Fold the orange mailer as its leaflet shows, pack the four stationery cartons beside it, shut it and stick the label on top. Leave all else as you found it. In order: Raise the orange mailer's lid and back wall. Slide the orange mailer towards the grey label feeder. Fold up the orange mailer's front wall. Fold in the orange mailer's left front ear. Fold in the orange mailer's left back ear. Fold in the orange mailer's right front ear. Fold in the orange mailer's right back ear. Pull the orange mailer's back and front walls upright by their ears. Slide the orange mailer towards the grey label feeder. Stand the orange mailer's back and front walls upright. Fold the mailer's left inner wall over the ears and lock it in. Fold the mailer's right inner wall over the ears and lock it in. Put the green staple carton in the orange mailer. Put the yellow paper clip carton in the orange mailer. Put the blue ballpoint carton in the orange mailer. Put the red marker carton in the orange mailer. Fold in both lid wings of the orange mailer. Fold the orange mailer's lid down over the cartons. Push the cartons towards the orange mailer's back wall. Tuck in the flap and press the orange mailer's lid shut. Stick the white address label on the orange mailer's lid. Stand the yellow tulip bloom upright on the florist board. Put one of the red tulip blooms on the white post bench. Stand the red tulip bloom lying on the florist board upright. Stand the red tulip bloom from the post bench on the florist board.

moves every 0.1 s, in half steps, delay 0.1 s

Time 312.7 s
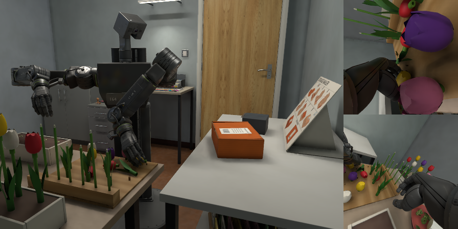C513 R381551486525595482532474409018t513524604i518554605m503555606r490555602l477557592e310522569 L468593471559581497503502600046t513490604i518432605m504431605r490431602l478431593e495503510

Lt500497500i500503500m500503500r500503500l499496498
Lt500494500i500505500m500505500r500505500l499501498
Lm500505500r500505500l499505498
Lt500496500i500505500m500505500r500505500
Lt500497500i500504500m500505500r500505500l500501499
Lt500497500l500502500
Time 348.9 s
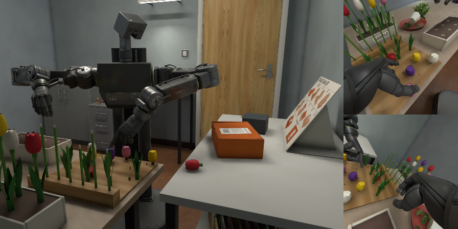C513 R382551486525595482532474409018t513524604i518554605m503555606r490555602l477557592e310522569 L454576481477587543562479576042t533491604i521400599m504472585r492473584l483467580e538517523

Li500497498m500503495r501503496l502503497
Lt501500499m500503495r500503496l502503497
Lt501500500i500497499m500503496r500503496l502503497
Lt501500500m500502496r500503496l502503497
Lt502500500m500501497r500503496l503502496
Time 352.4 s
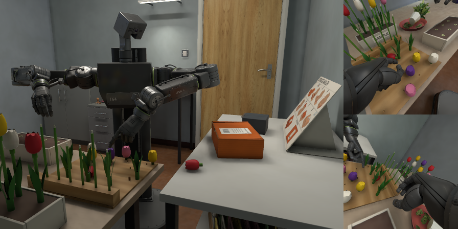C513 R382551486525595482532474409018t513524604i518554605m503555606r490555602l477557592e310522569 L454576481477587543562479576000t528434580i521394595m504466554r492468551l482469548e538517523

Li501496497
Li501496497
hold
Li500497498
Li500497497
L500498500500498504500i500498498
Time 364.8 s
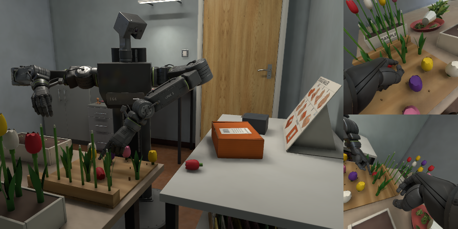C513 R382550486525595482532474409018t513524604i518554605m503555606r490555602l477557592e310522569 L444583474467589530547488587000t528435580i521396597m504466554r492468551l482469548e528512517

L502418514520472509500
L500446509516478507500
Li500498498
hold
L502498501
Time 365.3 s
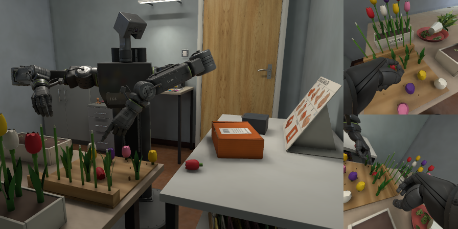C513 R382551486525595482532474409018t513524604i518554605m503555606r490555602l477557592e310522569 L444568477458584534534480592000t528435580i521397597m504466554r492468551l482469548e532504522

hold
Li500498499
Lt500506507i500499500m500501504r500500501
Lt498523520i499505503m500501518r500503510l500501503
Lt492549526i498511506m499478544r499492536l499500522
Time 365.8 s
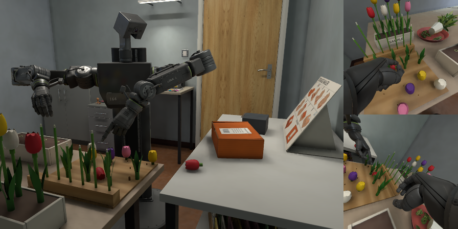C513 R382551486525595482532474409018t513524604i518554605m503555606r490555602l477557592e310522569 L444568477458584534534480592000t528435581i521397597m504466555r492468551l482469548e532504522

Lt488562518i497513506m499450546r497463550l496480540
Lt487555505i498509504r498441538l493450535
Lt491534497m500467508r499449515l495448517
Lm500483500
Lr500490498l500484494
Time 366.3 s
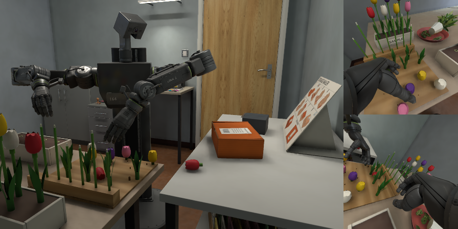C513 R382551486525595482532474409018t513524604i518554605m503555606r490555602l477557592e310522569 L444568477458584534534480592078t515505605i518410604m503420606r489420604l476428592e532504522

hold
L501498503t499498501i500503501m500503500r500503500l501503501
L502494505496506498500t499492501i500508501m500510500r500509500l501509504
L504490506491514496500t500489501i500512501m500511500r500512500l500511504
L506486507486522496500t500488501i500512500m500511500r500512500l500512502
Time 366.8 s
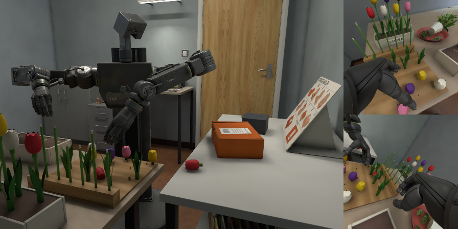C513 R382551486525595482532474409018t513524604i518554605m503555606r490555602l477557592e310522569 L444567477458584534535480592081t512509604i518414605m503415606r490415602l477421590e532504522

L508486508483530495500i500511500m500512500r500512500l500512500
L508486508477540492500i500512500m500512500r500512500l500510500e507506503
L506488507472548490500t500497498i500512500m500512500r500512500l500510500
L507488505467552485500t500493499i500512500m500512500r500512500l500504500
L508490506467552485500t500490500i500510500m500511500r500510500l500504500
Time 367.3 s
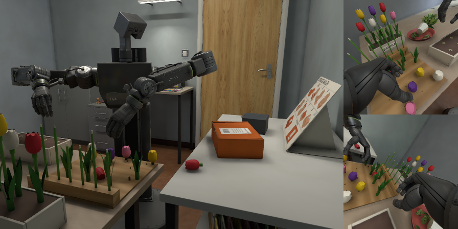C513 R382551486525595482532474409018t513524604i518554605m503555606r490555602l477557592e310522569 L446565478471591530556491582049t513496605i518434605m504434606r490434602l477438592e534505522

L509494504465552485500t500488500i500506500m500506500r500505500
L509496504465552485500t500488500i500504500m500503500r500503500
L509496504463550486500t500499500m500502500
L509498504463550486500t500496499i500504499m500503499e502502501
L507498503463548486500t500496500i500500499m500500499
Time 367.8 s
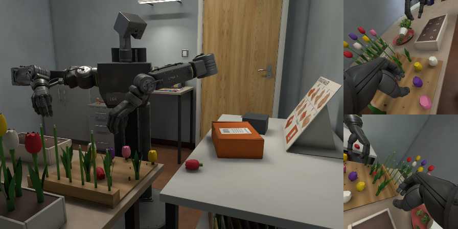C513 R382551486525595482532474409018t513524604i518554605m503555606r490555602l477557592e310522569 L448564478491599512583501555025t513481605i517444606m504444606r490443602l477442592e535507522

L507498503463548484500t500494499i500501499m500500499
L507496503463548484500t500499500i500498500m500499500
L509496504463550484500t500498500i500499501
L509496504463550484500t500495499i500502500m500501500
L507494503463550484500t501492498i500504499m500502499
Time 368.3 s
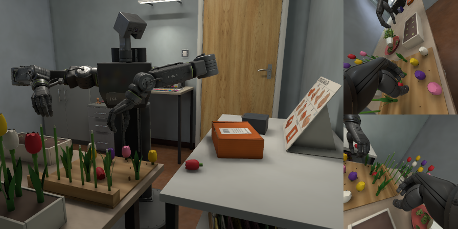C513 R382551486525595482532474409018t513524604i518554605m503555606r490555602l477557592e310522569 L450564477502599484598501520021t513478604i518445605m504445605r490444602l477442592e536508523

L507492503465550485500t500501500i500499500m500499500e502502501
L506490501466552483500t500503501m500499501e500500500
L506490501466552483500i500497501e498500499
L503492499466552483500
L501494498466550483500
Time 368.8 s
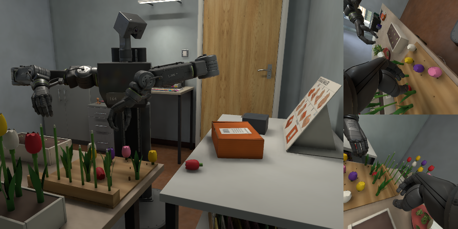C513 R382551486525595482532474409018t513524604i518554605m503555606r490555602l477557592e310522569 L451562476502590457598489482019t513476604i518445605m504444605r490444602l477442592e537508524

L497496497464550482500
L493498495466550483500
L491502492469552482500e487504490
L489506486474554480500e479504484
L486510483479556478500e468508477
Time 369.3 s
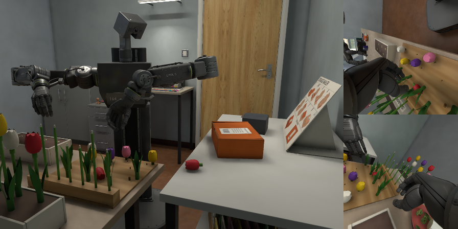C513 R382551486525595482532474409018t513524604i518554605m503555606r490555602l477557592e310522569 L450561474492576436581468452020t513477604i518444605m504445605r490444602l477442592e536509523

L483512479484556476500e463506475
L481516479488556473500
L482516477490554469500
L481516474490554469500
L481516474488554468500
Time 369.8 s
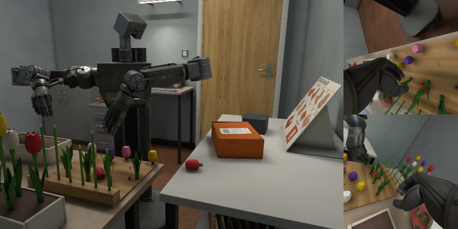C513 R382551486525595482532474409018t513524604i518554605m503555606r490555602l477557592e310522569 L446563470479571433551450430020t513477604i518444605m504445605r490444602l477442592e527510517

L481518474488554468500
L481520474488554468500e434500475
L483526475486554468500e435502478
L481538474485554469500e438508482
L481550474484552471500e438518482
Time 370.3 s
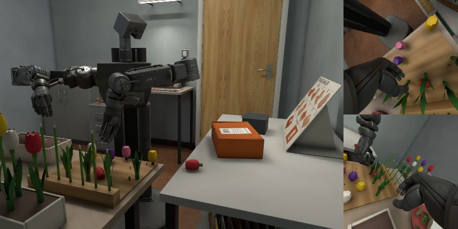C513 R381551486525595482532474409018t513524604i518554605m503555606r490555602l477557592e310522569 L441569463469572438501435424020t513477604i518444605m504445605r490444602l477442592e514511511

L483562475485548474500e443522486
L484566476488542477500
L488558482490532483500
L491546485492522488500
L495534491495514491500
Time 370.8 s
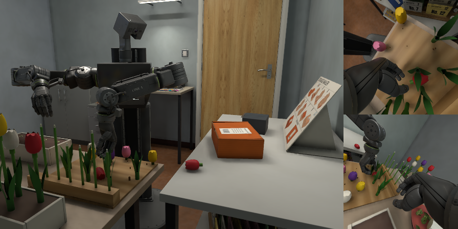C513 R381551486525595482532474409018t513524604i518554605m503555606r490555602l477557592e310522569 L437580457462573444465432435020t513477604i518444605m504445605r490444602l477442592e501516508

L496524494496510494500
L499514497
hold
hold
L501498503500500500500
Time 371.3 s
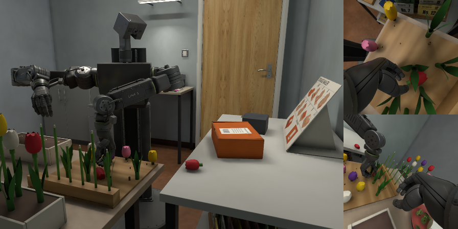C513 R381551486525595482532474409018t513524604i518554605m503555606r490555602l477557592e310522569 L435587455461574445455432442020t513477604i518444605m504445605r490444602l477442592e498519507

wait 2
L501504498
L498510495
L495514491
L495514491
L494512493
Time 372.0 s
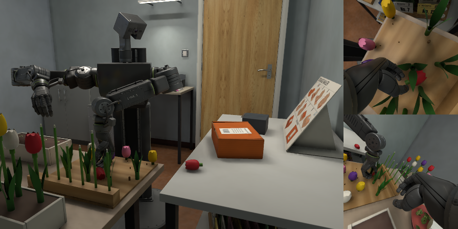C513 R381551486525595482532474409018t513524604i518554605m503555606r490555602l477557592e310522569 L434589454461574445455433441020t513477604i518444605m504445605r490444602l477442592e497520507

L496510494
L497506497
L499504497
hold
hold
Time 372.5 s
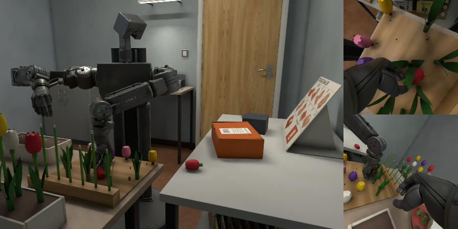C513 R381551486525595482532474409018t513524604i518554605m503555606r490555602l477557592e310522569 L433591453461574445455433441020t513477604i518444605m504445605r490444602l477442592e494523507

hold
Lt500498500i500503500m500503500r500503500l500503500
Lt500495500i500505500m500505500r500505500l500506500
Li500505500m500506500r500505500
Lt500496500i500505500m500506500r500505500l500506500
Lt500496500i500505500r500504500
Lt500499500i500501500m500501500
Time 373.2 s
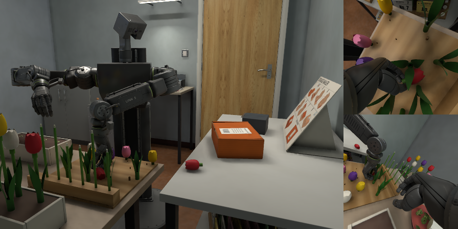C513 R381551486525595482532474409018t513524604i518554605m503555606r490555602l477557592e310522569 L433591453461574445455433441010t513472604i518449606m504451606r490449602l477448592e494523507

Lt500495499i500503499m500501499r500506500l500505500
Lt501492497i500505498m500502499
hold
Lt501492497i499506498m500502499r500503500l501503499
Lt501493498
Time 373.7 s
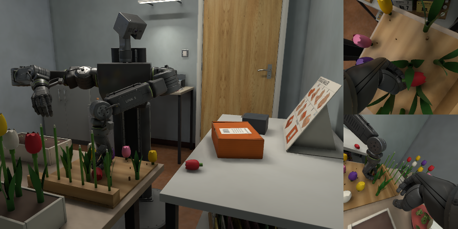C513 R381551486525595482532474409018t513524604i518554605m503555606r490555602l477557592e310522569 L433591453461574445455433441004t512469604i518451606m504454605r490456602l476455592e494523507

Li499507498l500501500
Lm500501500
hold
hold
hold
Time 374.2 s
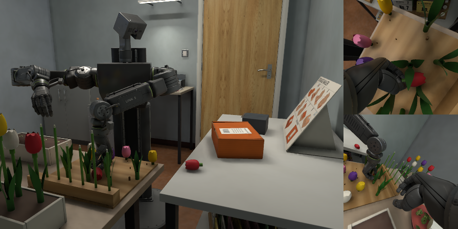C513 R381551486525595482532474409018t513524604i518554605m503555606r490555602l477557592e310522569 L433591453461574445455433441004t512469604i517451606m504455604r490458603l477456592e494523507

L502496505504500502500
L501494507507500503500
L502492510513500506500t503493498
L501490513518500508500
L499488517520500509500
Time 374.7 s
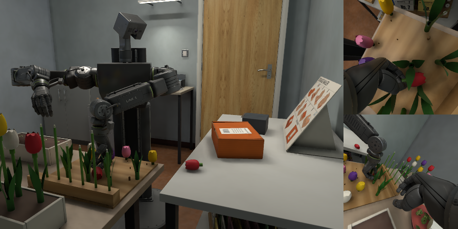C513 R381551486525595482532474409018t513524604i518554605m503555606r490555602l477557592e310522569 L433590453460575448456434439004t512469604i517451606m504455604r490458603l477456592e494523507

L497484521518498508500
L497484523514492508500
L497484523510486507500
L498486519509480504500e503494499
L498488514511478505500e501496498
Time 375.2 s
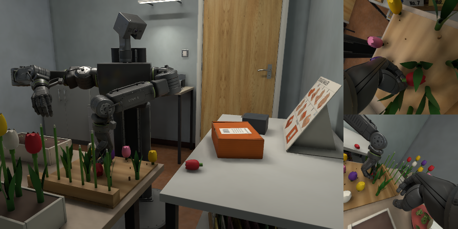C513 R381551486525595482532474409018t513524604i518554605m503555606r490555602l477557592e310522569 L432588458457579456463440429004t513469604i517451606m504455604r490458602l477456592e496524507

L498492510512478507500e501500498
L499494508513478510500e504504500
L500490509513480510500
L501484512513484510500
L501478513510488507500
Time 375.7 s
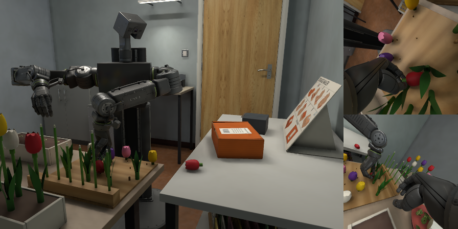C513 R381551486525595482532474409018t513524604i518554605m503555606r490555602l477557592e310522569 L432586460460580456477445420004t513469604i517451606m504455604r490458603l477456592e497523507

L502474516t501494498i500508497e508484501
L502472516e507470503
Re501502498 L505472518e510468502
L507472518e514472504
L509472519501500503500
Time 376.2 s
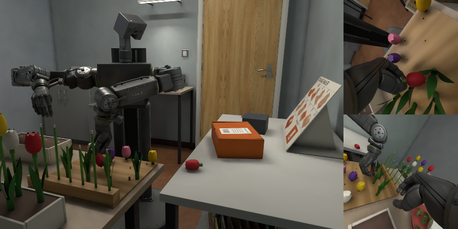C513 R381551486525595482532474409018t513524604i518554605m503555606r490555602l477557592e310522569 L432581463460581458484448416004t512470604i518452605m504455604r490458603l477456592e500519508

L507474518
L506474516
L506474511
L503476508
L502482505t503493498i499506498
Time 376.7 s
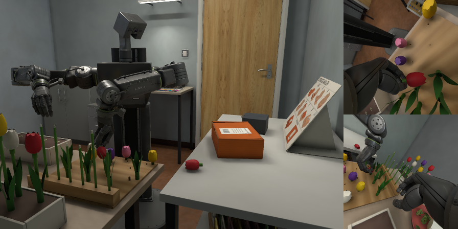C513 R382551486525595482532474409018t513524604i518554605m503555606r490555602l477557592e310522569 L433575466459581458485449416004t512470604i518452605m504455604r490458603l477456592e503515508

hold
hold
hold
L502498505499494502500
L502498510498488504500
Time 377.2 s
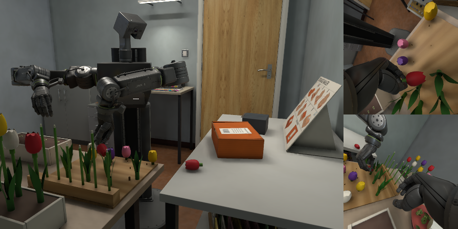C513 R381551486525595482532474409018t513524604i518554605m503555606r490555602l477557592e310522569 L433573466459581458485449416004t513470604i517451606m504455604r490458602l477456592e504514509

L502498516498480505500
L502496521496472509500
L503494523497460512500e536482512
L507492523496448514500
L511490520499440513500
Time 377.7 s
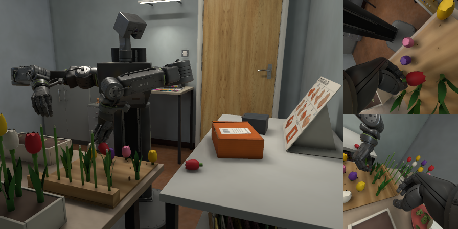C513 R382551486525595482532474409018t513524604i518554605m503555606r490555602l477557592e310522569 L433573469463578450502447415004t513470604i517451606m504455604r490458602l477456592e509513510

L512490516499438513500
L513490510501436512500
L515492506501436512500e517470512
L514492502501436512500e512466512
L515492500501436513500e508464512
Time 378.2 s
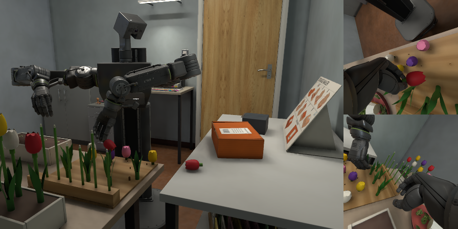C513 R382551486525595482532474409018t513524604i518554605m503555606r490555602l477557592e310522569 L436571471484575436545448427004t513470604i517451606m504455604r490458602l477456592e516507513

L515492500502436514500
L516490498502436516500
L516490498502436516500t501493499
L516490498502436516500
L516490498501436513500e492466509
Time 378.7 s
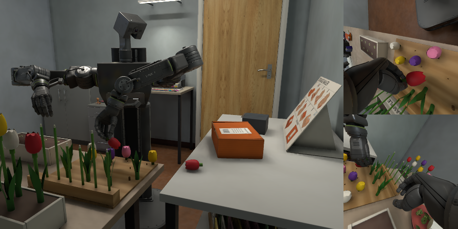C513 R382551486525595482532474409018t513524604i518554605m503555606r490555602l477557592e310522569 L440569471508576435579455458004t513470604i517451606m504455604r490458602l477456592e517499516

L517490496503436512500e488470508
L518488495503434512500t501494498r500501500l500501500
L520490494503434512500t501496498i500506498
L522498494501438518500t501497499i500505499
L525506493497440523500t501497499i500504499
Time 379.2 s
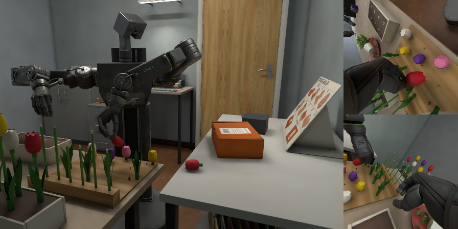C513 R381551486525595482532474409018t513524604i518554605m503555606r490555602l477557592e310522569 L444567470528578445593464496004t512470605i517451606m504455604r490459603l476457592e516493517

L527514492496444529500t501493498i500506498
L528518491496444533500
L530520487501446538500e537538501
L532516486502448540500
L537512486504448541500
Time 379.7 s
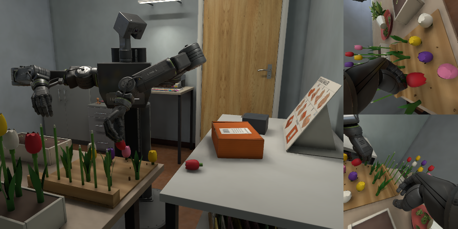C513 R382551486525595482532474409018t513524604i518554605m503555606r490555602l477557592e310522569 L450571468533585460589485542004t512470604i518452606m504455604r490459602l476457592e521499518

L539510486504448541500
L538512493504448541500
L534514497503450543500
L526520505505452544500
L519526511507454544500t503493498
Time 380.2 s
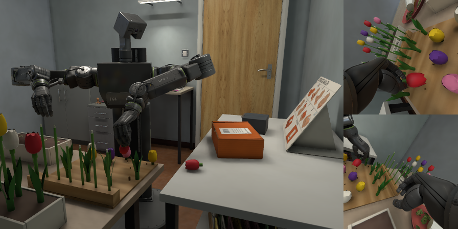C513 R382551486525595482532474409018t513524604i518554605m503555606r490555602l477557592e310522569 L457574465518595473567508574004t512470604i518452606m504455604r490459602l476457592e532509520

L511534509510456546500e527556512
L508540506515458546500
L504542500517464545500
L507540494517470540500
L506534492514478532500m500501500
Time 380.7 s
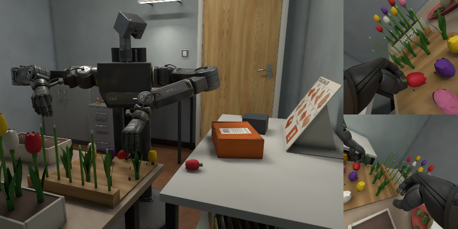C513 R382551486525595482532474409018t513524604i518554605m503555606r490555602l477557592e310522569 L459582467491598484534518592004t513470604i518452606m504455604r490459602l476457592e539522523

L509526489511482525500
L506518492507488518500
L505514493505492513500
Lt503494498
L503502499501498503500
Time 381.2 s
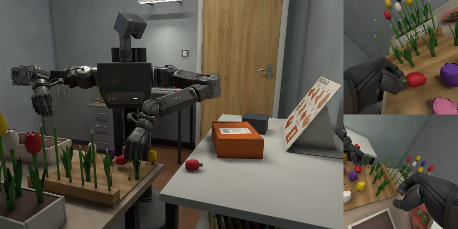C513 R382551486525595482532474409018t513524604i518554605m503555606r490555602l477557592e310522569 L460587465475596490519515597004t513470604i518452606m504456604r490459602l476457592e541529525

Lt502495499
Lt502494499
Lt502493498
L501500503
L501502503t501495498i499505498m500499500
